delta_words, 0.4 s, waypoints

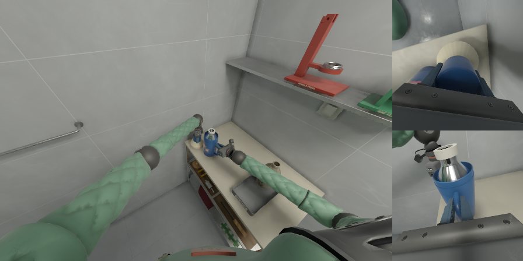R 158 748 639, -50 35 79, 84 0 54, 15. L 7 822 777, 0 100 1, -7 -1 100, 69. Base. Camera 915, 0 68 73, 100 0 0

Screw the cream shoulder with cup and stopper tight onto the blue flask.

R right 0 tipaway 0 close 14 L left 1 up 152 away 1 ccw 6 close 10 B500500500
